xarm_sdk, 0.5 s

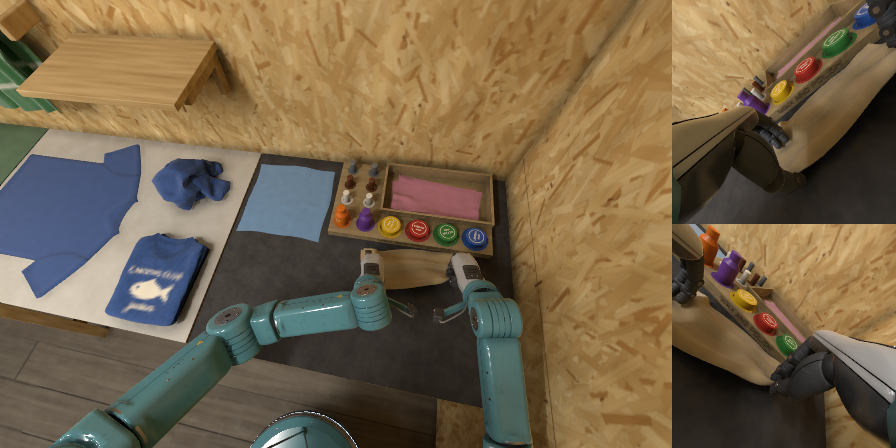R 701 -140 48, 16 6 -98, 91 37 17, 0, tips 14 36 126, 22 48 125, 5 48 125. L 620 35 17, 6 4 -100, -90 -42 -7, 53, tips 15 -13 125, 21 -81 126, 4 -81 125. Base. Camera 373 -38 781, 40 27 -88, 46 -89 -6
right.set_servo_cartesian([701.1, -140.4, 47.8, 170.0, 0.6, 112.1])
right.set_gripper_position(0)
right.move_thumb(14.3, 36.2, 125.7)
right.move_index(21.9, 48.2, 125.0)
right.move_middle(5.1, 48.3, 125.4)
left.set_servo_cartesian([620.3, 35.4, 17.3, -176.0, 0.6, -64.9])
left.set_gripper_position(471)
left.move_thumb(14.9, -12.9, 124.6)
left.move_index(21.0, -81.3, 125.7)
left.move_middle(3.9, -80.9, 125.4)
base.move(0.0, 0.0, 0.0)

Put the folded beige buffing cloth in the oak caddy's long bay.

right.set_servo_cartesian([701.2, -140.3, 47.5, 170.0, 0.6, 112.1])
right.move_thumb(18.2, 69.3, 110.9)
right.move_index(18.2, 29.1, 115.3)
right.move_middle(5.0, 39.3, 120.4)
left.set_servo_cartesian([619.3, 35.2, 16.6, -174.6, 0.3, -64.9])
left.set_gripper_position(338)
left.move_thumb(14.8, -18.6, 124.8)
left.move_index(21.0, -71.1, 125.7)
left.move_middle(4.0, -71.5, 125.3)
base.move(0.2, 0.0, 0.0)
